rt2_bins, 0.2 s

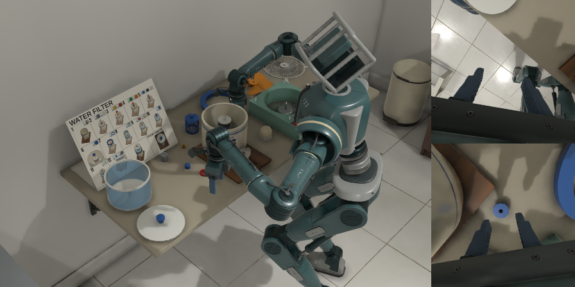R 450 -151 783, 0 1 -100, 50 -86 -1, 42. L 339 398 925, 1 0 -100, 0 -100 0, 64. Base. Camera -133 1730 2297, 26 -72 -64, -94 -34 0

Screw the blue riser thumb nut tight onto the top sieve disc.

0 129 130 114 128 128 128 158 128 128 128 128 128 128 106 128 128 128
